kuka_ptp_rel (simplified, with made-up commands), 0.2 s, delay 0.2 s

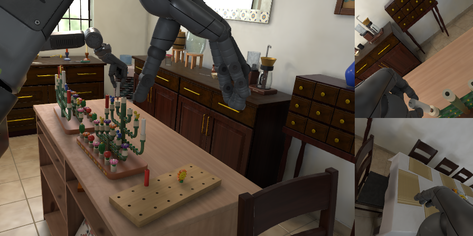R joints 116 54 -62 91 -97 109 -146, 438 -319 535, 0 0 -100, 100 0 0, 96, tips 15 -12 123, 21 106 124, 4 106 125, -13 107 122, -28 104 102. L joints 55 105 -49 92 88 -61 18, 353 644 302, 0 0 -100, -91 -43 0, 4, tips 15 -32 124, 16 -59 125, 7 -45 63, -10 -42 56, -22 -41 51. Torso joints 375. Base. Camera 352 -688 637, 19 92 -34, 98 -17 8

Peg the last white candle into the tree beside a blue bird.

L: PTP_REL {A1 -0.18, A2 0.08, A3 -0.82, A4 0.24, A5 -0.09, A6 0.98, A7 0.28}
L: GRIP(0.0)
L: SET_thumb({thumb_x 1.8, thumb_y -0.1, thumb_z 0.1})
L: SET_ring({ring_x -0.6, ring_y -1.5, ring_z -1.1})
L: SET_little({little_x -0.5, little_y -1.0, little_z -0.9})
